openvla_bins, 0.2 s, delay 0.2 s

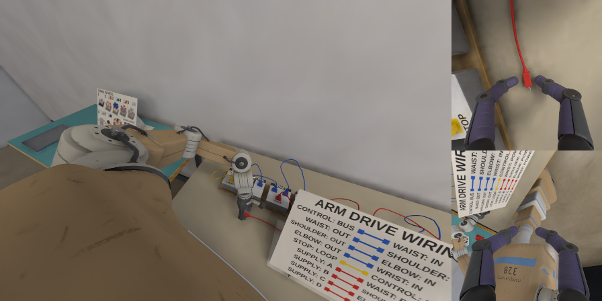R 422 259 83, -38 56 74, 8 81 -58, 28, tips 0 -23 146, 0 22 146. L 96 286 688, 14 78 61, -54 58 -61, 27, tips 0 22 146, 0 -22 147. Base. Head 50 44. Camera 1526, 0 -72 -69

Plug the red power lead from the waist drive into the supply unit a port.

128 128 128 128 128 128 57 128 128 128 128 128 128 128 129 129 128 128 128 34 128 130 130 128 123 130 128 128 128 128 128
